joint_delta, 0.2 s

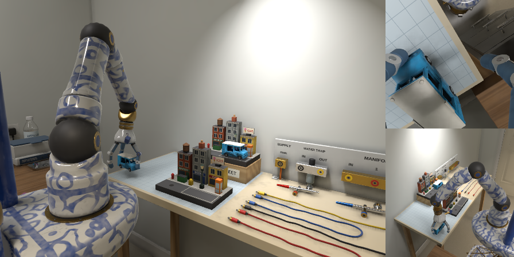R joints -43 31 -7 108 13 49 -92, 373 267 861, -17 0 -99, -49 87 9, 108, tips 0 -66 147, 45 26 148, -56 36 147. Torso joints 501. Base. Camera -205 -575 1206, 77 61 -19, 62 -78 1

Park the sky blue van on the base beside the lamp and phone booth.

R495496494500502505498486t500506501i504502500m505490501 B500500500
